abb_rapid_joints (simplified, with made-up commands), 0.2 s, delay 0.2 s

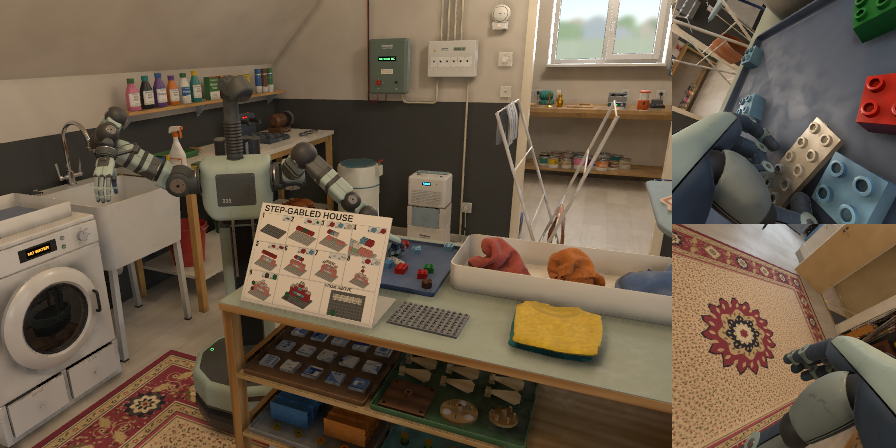R joints 170 59 50 103 84 -19 -52, 436 -355 291, 0 0 -100, 100 0 0, 81, tips 13 -10 103, 18 89 104, 3 90 105, -11 90 102. L joints 120 4 -40 91 6 -36 87, 423 539 6, -1 -1 -100, 44 -90 0, 30, tips 13 -11 90, 13 -71 91, 5 -37 61, -9 -34 54. Torso joints 646. Base. Camera 2085 174 701, -94 10 -31, 11 99 -2
T_ROB_R: MoveAbsJ [169.9,59.3,49.7,103.3,83.5,-19.3,-52.5], v10, fine, tool0;
T_ROB_R: g_MoveTo 80.6;
T_ROB_R: Set_thumb [12.6,-10.4,103.3];
T_ROB_R: Set_index [17.7,89.0,104.3];
T_ROB_R: Set_middle [3.3,89.6,105.3];
T_ROB_R: Set_ring [-10.5,89.9,102.2];
T_ROB_L: MoveAbsJ [119.9,3.9,-39.8,91.0,6.2,-35.5,86.6], v10, fine, tool0;
T_ROB_L: g_MoveTo 30.0;
T_ROB_L: Set_thumb [12.7,-11.3,90.4];
T_ROB_L: Set_index [12.5,-71.3,91.0];
T_ROB_L: Set_middle [5.0,-36.7,61.2];
T_ROB_L: Set_ring [-8.5,-34.1,54.3];
Set_torso [645.9];
Set_base [0.0,0.0,0.0];

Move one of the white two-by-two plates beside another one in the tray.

T_ROB_R: MoveAbsJ [170.0,59.2,49.7,103.1,83.6,-19.5,-52.6], v10, fine, tool0;
T_ROB_L: MoveAbsJ [126.4,0.2,-43.6,98.5,4.3,-37.0,86.4], v200, fine, tool0;
T_ROB_L: g_MoveTo 29.0;
T_ROB_L: Set_thumb [12.8,-11.4,90.3];
T_ROB_L: Set_index [12.6,-68.1,91.6];
T_ROB_L: Set_middle [5.0,-36.7,61.8];
T_ROB_L: Set_ring [-8.5,-34.0,55.2];
Set_torso [644.7];
Set_base [0.2,0.0,0.0];
